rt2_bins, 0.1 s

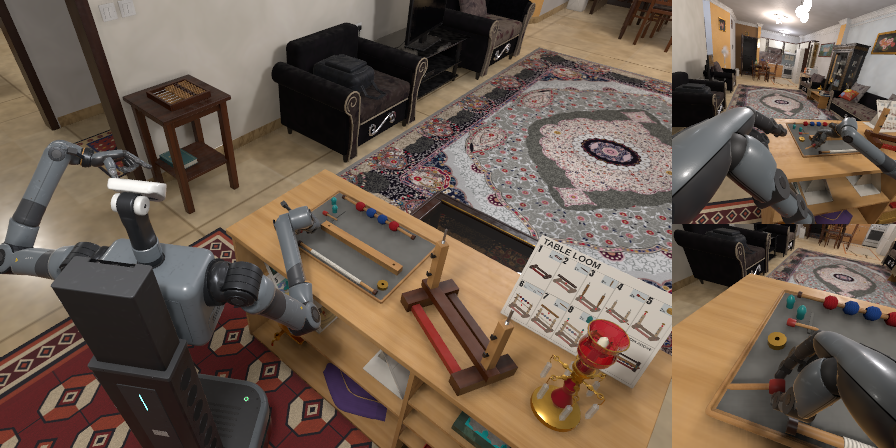R 598 -263 47, 16 43 -89, 81 -57 -13, 5, tips 17 32 123, 25 63 125, 6 45 64, -14 43 57. L 431 253 359, -23 -72 -66, -88 45 -18, 69, tips 17 13 122, 29 -101 125, 6 -44 75, -13 -40 67. Base. Camera -656 -568 1223, 74 10 -66, 15 -99 2

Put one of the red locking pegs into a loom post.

0 122 128 141 132 124 138 255 128 128 128 128 128 128 128 128 128 128 128 129 128 128 128 128 128 128 70 128 128 128 128 128 128 128 128 128 128 128 128 128 128 128
